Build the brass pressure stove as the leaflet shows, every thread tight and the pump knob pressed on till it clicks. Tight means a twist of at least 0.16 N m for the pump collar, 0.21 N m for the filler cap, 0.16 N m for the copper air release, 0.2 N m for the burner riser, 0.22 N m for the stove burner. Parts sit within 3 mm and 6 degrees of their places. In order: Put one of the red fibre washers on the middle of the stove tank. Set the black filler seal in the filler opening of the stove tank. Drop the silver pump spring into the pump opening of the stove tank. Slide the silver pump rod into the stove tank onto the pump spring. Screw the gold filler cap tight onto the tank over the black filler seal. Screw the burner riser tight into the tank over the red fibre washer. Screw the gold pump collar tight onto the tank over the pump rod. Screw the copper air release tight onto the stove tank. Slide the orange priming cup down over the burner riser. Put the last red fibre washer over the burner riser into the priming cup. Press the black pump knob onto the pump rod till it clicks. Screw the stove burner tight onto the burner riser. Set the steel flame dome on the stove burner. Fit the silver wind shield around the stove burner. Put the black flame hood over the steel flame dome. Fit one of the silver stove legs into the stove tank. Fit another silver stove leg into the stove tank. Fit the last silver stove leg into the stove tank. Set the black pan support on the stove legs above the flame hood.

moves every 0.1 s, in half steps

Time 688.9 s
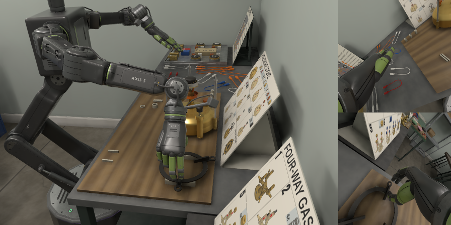C528 R502634411501600505480505402038t515521624i524573625m506573625r490540566l479539559e432566452 L486606606495600500402495519029t555396574i527356597m505347602r482355597l460377585e440572683

R497506503
hold
hold
Rt500493501i500506501m500506500
Rt500481501i500518501m500518500
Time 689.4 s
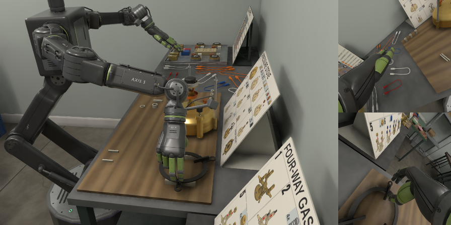C528 R502634411501600505480505402041t515519624i524575625m506575625r490540566l479539559e432566452 L486606606495600500402495519029t555396574i527356597m505347602r482355597l460377585e440572683

Rt500474500i500522500m500525500
Ri500518499
hold
hold
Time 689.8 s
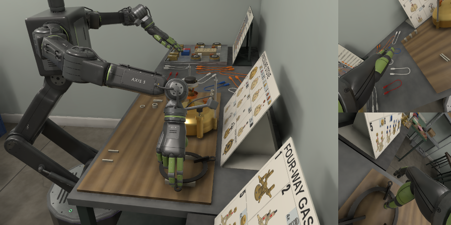C528 R502634411501600505480505402090t515494624i524599625m506599626r490540566l479539559e432566452 L486606606495600500402495519029t555396574i527356597m505347602r482355597l460377585e440572683

R499500501
R496514502
R493528505
R493534505
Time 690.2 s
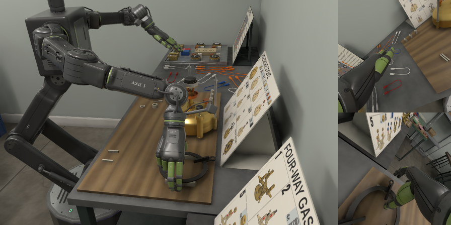C528 R502638411501600505480505402091t515493624i524599625m506600625r490540566l479539559e432568452 L486606606495600500402495519029t555396574i527356597m505347602r482355597l460377585e440572683

R495532503
R497524503
R497516503
R499506501
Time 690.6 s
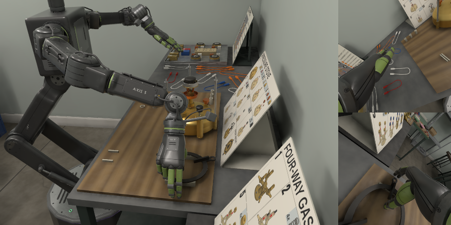C528 R501644412501600505480505402091t515493624i524599625m506600625r490540566l479539559e433571453 L486606606495600500402495519029t555396574i527356597m505347602r482355597l460377585e440572683

hold
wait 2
Rt500506500i500495500m500495500
hold
R497496503t500505500i500495500m500495500
